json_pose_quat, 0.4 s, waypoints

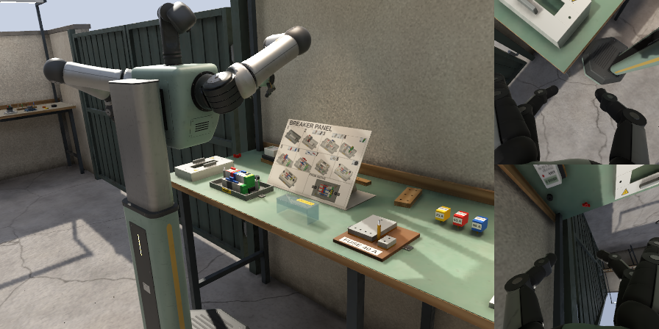R 618 148 349, 21 61 -77, -93 37 3, 64, tips 0 -42 145, 23 102 130, 0 40 147, -23 101 131. L 126 458 133, 26 -40 -88, -86 -52 -2, 58, tips 0 39 145, 23 -103 129, 0 -37 147, -23 -103 129. Base. Camera -759 -1220 603, 65 70 -29, 72 -69 -6
{"right": {"position": [0.618, 0.148, 0.349], "rotation": [0.273, -0.522, 0.781, 0.205], "gripper": 0.064, "thumb": [0.000, -0.042, 0.145], "index": [0.023, 0.102, 0.130], "middle": [0.000, 0.040, 0.147], "ring": [-0.023, 0.101, 0.131]}, "left": {"position": [0.126, 0.458, 0.133], "rotation": [0.114, 0.842, -0.479, 0.220], "gripper": 0.058, "thumb": [0.000, 0.039, 0.145], "index": [0.023, -0.103, 0.129], "middle": [0.000, -0.037, 0.147], "ring": [-0.023, -0.103, 0.129]}, "base": [0.000, 0.000, 0.000]}

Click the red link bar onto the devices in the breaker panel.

{"right": {"position": [0.657, 0.178, 0.279], "rotation": [0.191, -0.633, 0.718, 0.219], "thumb": [0.000, -0.041, 0.145], "ring": [-0.023, 0.103, 0.129]}, "left": {"gripper": 0.059, "index": [0.023, -0.102, 0.129], "ring": [-0.023, -0.103, 0.130]}}
